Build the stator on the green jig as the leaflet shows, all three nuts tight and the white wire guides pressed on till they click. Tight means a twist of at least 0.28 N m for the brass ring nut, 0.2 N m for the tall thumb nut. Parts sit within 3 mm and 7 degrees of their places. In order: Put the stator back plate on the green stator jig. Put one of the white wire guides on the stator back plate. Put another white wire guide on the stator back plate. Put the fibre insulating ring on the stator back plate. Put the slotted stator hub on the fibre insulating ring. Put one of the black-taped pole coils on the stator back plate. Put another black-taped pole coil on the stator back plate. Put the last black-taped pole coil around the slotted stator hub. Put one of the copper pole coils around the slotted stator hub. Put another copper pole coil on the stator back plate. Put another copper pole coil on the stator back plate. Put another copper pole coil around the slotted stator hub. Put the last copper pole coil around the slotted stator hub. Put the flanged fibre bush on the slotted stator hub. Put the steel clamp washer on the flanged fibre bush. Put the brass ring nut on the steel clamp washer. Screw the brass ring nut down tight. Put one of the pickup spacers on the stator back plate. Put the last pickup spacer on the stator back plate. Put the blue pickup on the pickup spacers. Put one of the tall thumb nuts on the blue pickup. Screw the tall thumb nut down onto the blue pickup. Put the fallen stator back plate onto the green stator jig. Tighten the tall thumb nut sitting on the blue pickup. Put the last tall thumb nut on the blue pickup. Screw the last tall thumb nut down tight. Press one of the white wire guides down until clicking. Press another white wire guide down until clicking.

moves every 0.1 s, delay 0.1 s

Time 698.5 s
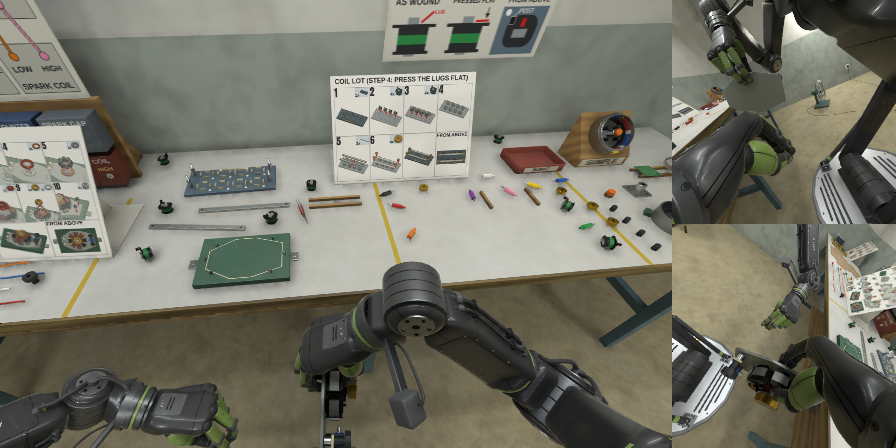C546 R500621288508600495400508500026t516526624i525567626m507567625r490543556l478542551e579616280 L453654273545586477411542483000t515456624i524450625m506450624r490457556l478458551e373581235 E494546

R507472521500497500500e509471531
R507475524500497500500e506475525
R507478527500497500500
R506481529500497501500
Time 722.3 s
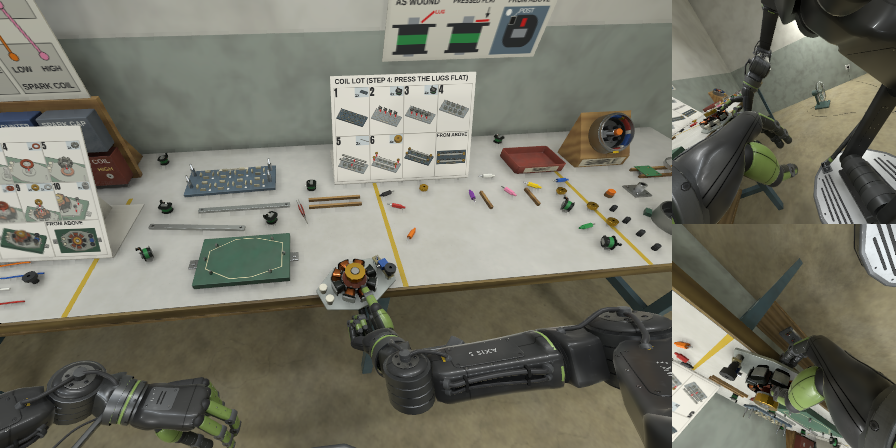C546 R517639332472499596499600501026t516527624i525568625m507568625r490543556l478542551e599597288 L451647274545586478411542483042t515481626i525425627m507424626r490459561l479460556e371576234 E494546

L488457506r500500502l500500502
L488458506i500498500r500500502
L489457508r500500502
L489457509r500500502
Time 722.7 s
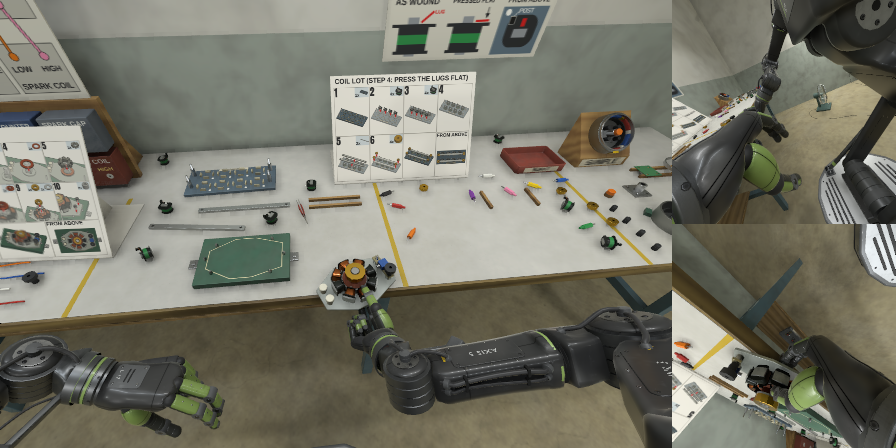C546 R517639332472499596499600501026t516527624i525568625m507568625r490543556l478542551e599597288 L446629276545586478411542483060t515491624i524416626m507416625r490460564l478461559e368564231 E494546

L489458510
L488459511
L488459512
L489460513
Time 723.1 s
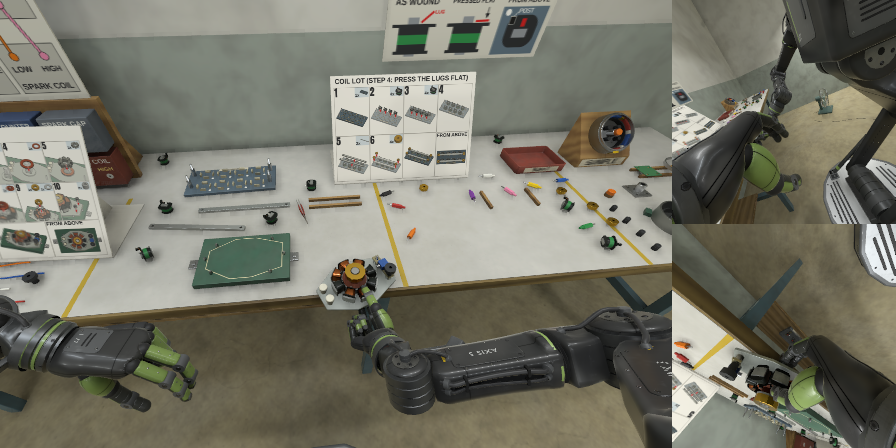C546 R517639332472499596499600501026t516527624i525568625m507568625r490543556l478542551e599597288 L441611281545586478411542483060t515491624i524416626m507416625r490460566l478461560e367555229 E494546

L491464512
L493472509
L495480506
L497486504
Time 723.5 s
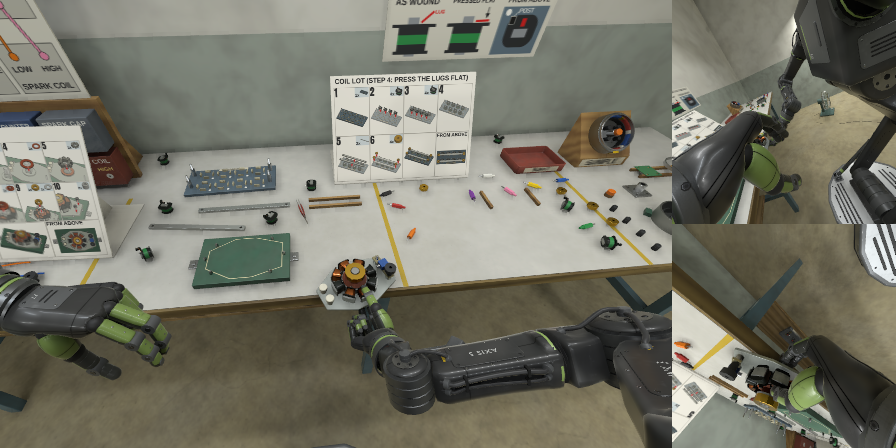C546 R517639332472499596499600501026t516527624i525568625m507568625r490543556l478542551e599597288 L436596286545586478411542483060t515491624i524416626m507416625r490460566l478461560e367553228 E494546

L499492502
hold
hold
hold
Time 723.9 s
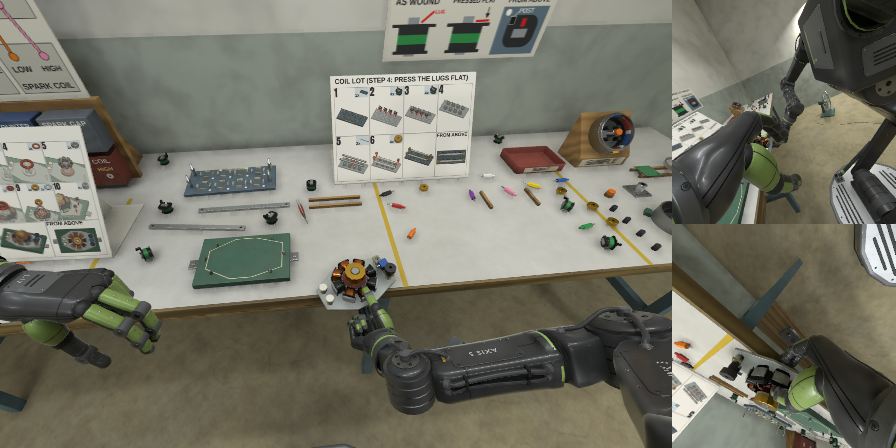C546 R517639332472499596499600501026t516527624i525568625m507568625r490543556l478542551e599597288 L435592288545586477411542483060t515491624i524416626m507416625r490460566l478461560e367553229 E494546

hold
L502499498
L503499498
L503499498
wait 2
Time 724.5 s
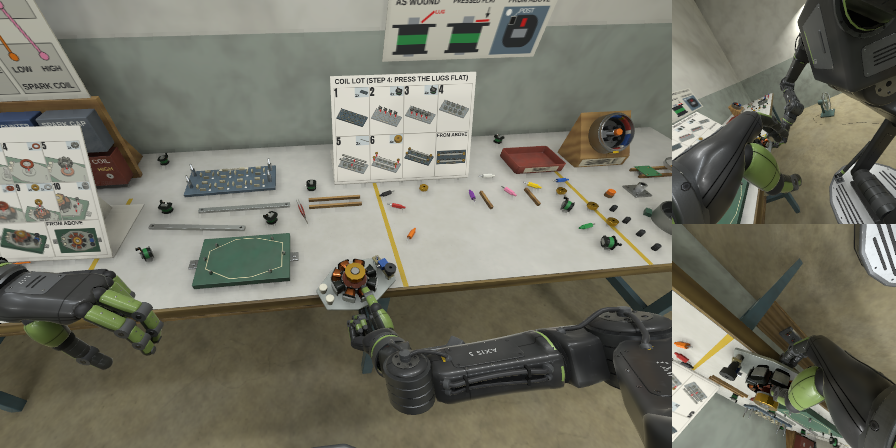C546 R517639332472499596499600501026t516527624i525568625m507568625r490543556l478542551e599597288 L435592287545586477411542483060t515491624i524416626m507416625r490460566l478461560e367553229 E494546

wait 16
Rm498483492
hold
Rm499483493
Ri497483495
hold
hold
L503497501501499499500
L506495506503498497500
L509492511506497495500
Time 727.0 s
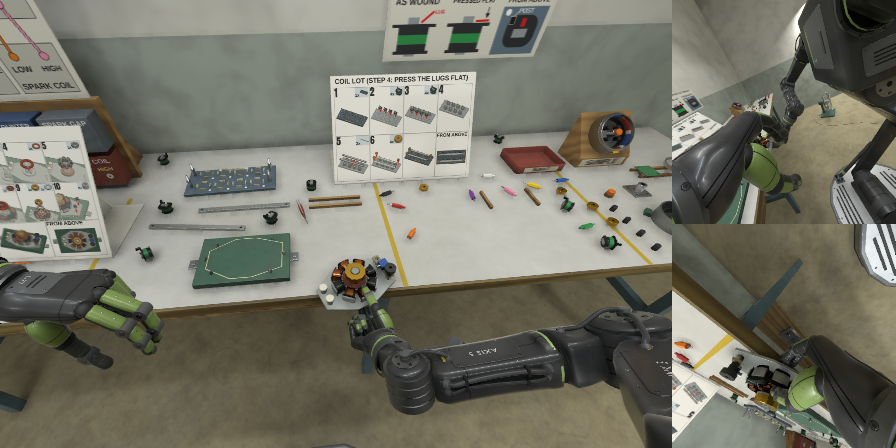C546 R517639332472499596499600501026t516527624i524567625m507568625r490543556l478542551e599597288 L436592288546586478411543483060t515491624i524416626m507416625r490460566l478461560e367553229 E494546

L512488516509496492500
L514484520511494490500
L515481525513492489500
L516477530515490488500
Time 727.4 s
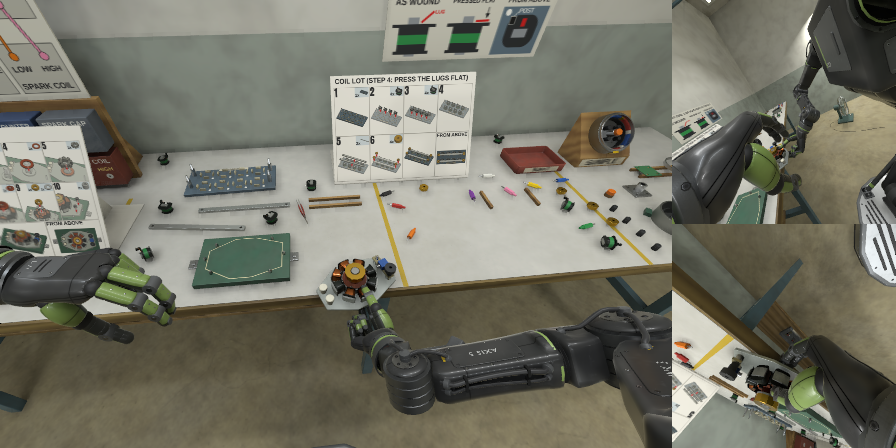C546 R517639332472499596499600501026t516527624i524567625m507568625r490543556l478542551e599597288 L441587295557582492418555484060t515491624i524416626m507416625r490460566l478461560e367555230 E494546

L515473535516488487500
L513469539517485486500
L509468541517482486500e501508508
L504468543515480487500e501506509
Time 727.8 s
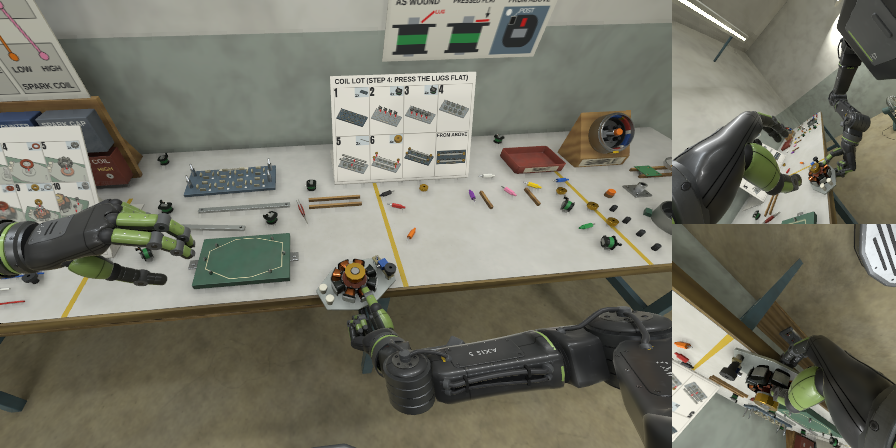C546 R517639332472499596499600501026t516527624i524567625m507568625r490543556l478542551e599597288 L447575312570568521434573486060t515491624i524416626m507416625r490460566l478461560e367559234 E494546

L499469545513477489500e502508511
L494472546511475490500e503510513
L489477545507474492500e503510513
R501499499 L485484543503474495500e504512514
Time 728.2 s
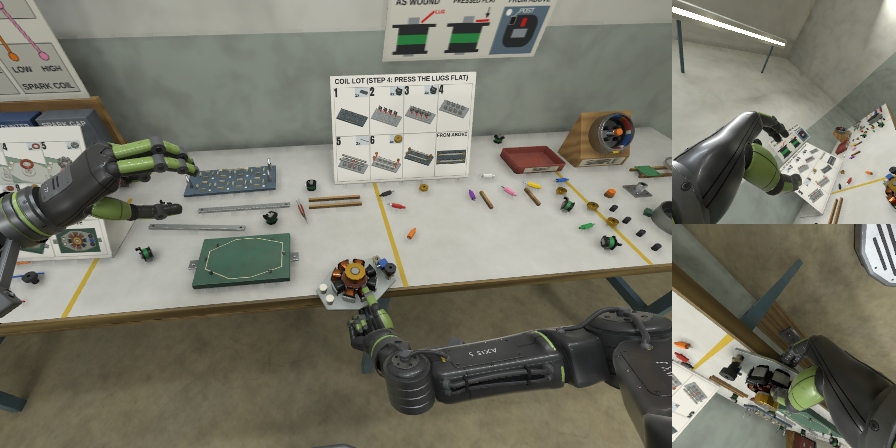C546 R517639332472499596499600501026t516527624i524567625m507568625r490543556l478542551e599597288 L447561333568548556453587483060t515491624i524416626m507416625r490460566l478461560e368563239 E494546

L483492539499474498500e504512513
L483502535494476501500
L486512529489479504500
L489518522486483506500e507513517
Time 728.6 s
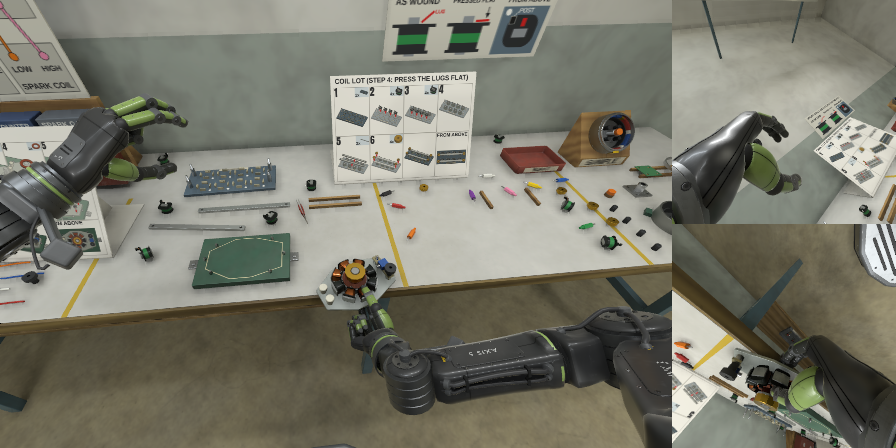C546 R517639332472499596499600501026t516527624i524567625m507568625r490543556l478542551e599597288 L439558352544547576466588466060t515491624i524416626m507416625r490460566l478461560e370567245 E494546

L494525513482487508500e507514516
L501530504480493510500e507512515
L507531495479499511500e508510516
L512531487478504512500e508509516
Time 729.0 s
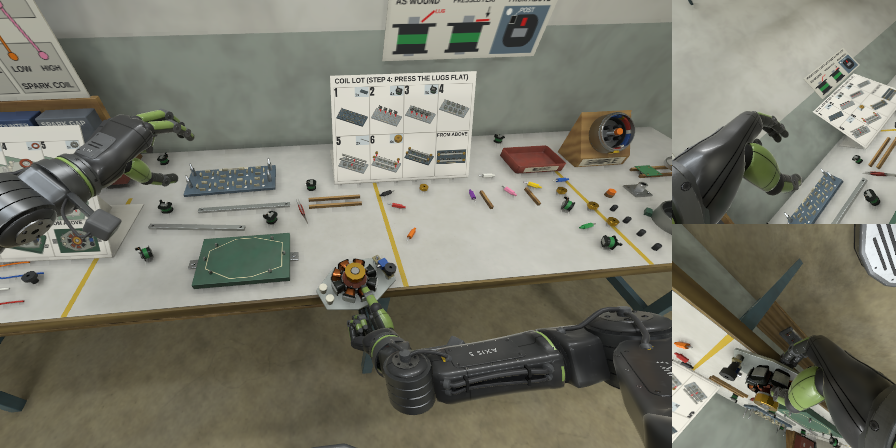C546 R517639332472499596499600501026t515527624i524567625m507568625r490543556l478542551e599597288 L435569359523570568466571439060t515491624i524416626m507416625r490460566l478461560e373572252 E494546

L516530480479508513500e508508516
L518526475480512513500e508505516
L518522470481516512500e508504515
L517517467482518511500e507505513
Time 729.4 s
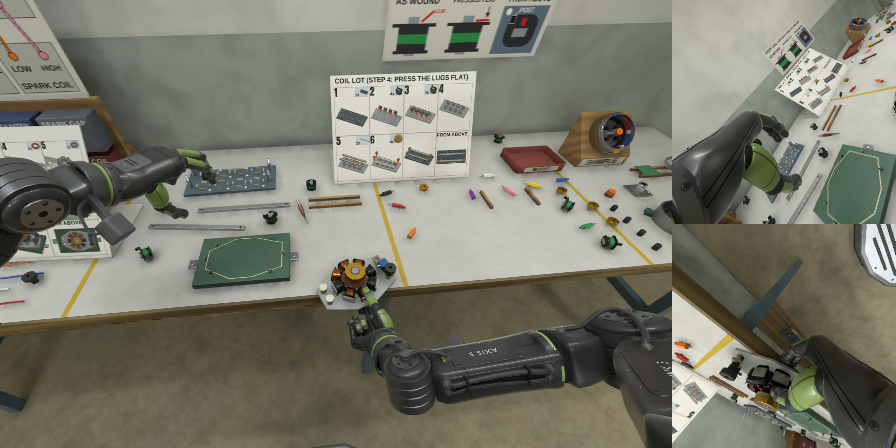C546 R517639332472499596499600501026t515527624i524567625m507568625r490543556l478542551e599597288 L441584350514591540447541426060t515491624i524416626m507416625r490460566l478461560e376576258 E494546

L516513467485520509500e508505513
L514509467487520508500e507505511
L511505469489519507500e506503510
L509503472491518506500e506502510
